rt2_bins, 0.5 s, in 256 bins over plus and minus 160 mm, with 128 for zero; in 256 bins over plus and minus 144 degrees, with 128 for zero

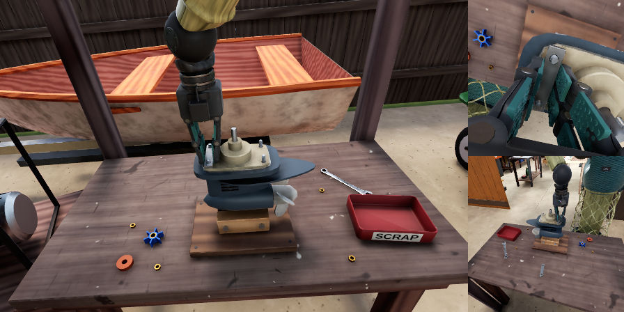R 686 -162 248, 0 0 -100, 21 -98 0, 17. Base. Camera 236 -331 553, 80 20 -56, 20 -98 -7

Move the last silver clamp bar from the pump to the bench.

0 129 128 145 128 128 128 254 128 128 128
